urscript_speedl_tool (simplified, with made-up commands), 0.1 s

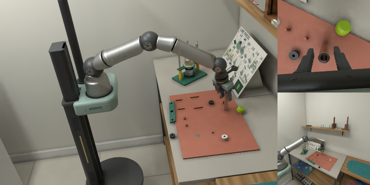R 345 991 1403, 21 97 13, 53 0 -85, 42. Base. Camera 1086, -7 54 84, 99 13 0

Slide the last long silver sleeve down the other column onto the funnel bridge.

speedl(in_tool([0.001, -0.001, 0.003, 0.00, 0.00, 0.00]), a=5)
rq_move(250)
set_base([0.000, 0.000, 0.00])
